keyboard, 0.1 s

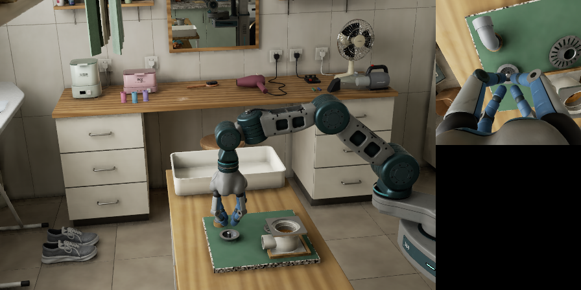R 14 775 1410, 0 100 0, 67 0 -74, 19, tips 0 -19 158, 19 0 158, 0 19 157, -19 0 157. Base. Camera 1675, -1 36 93, 100 3 0

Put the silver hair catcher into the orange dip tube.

> f4
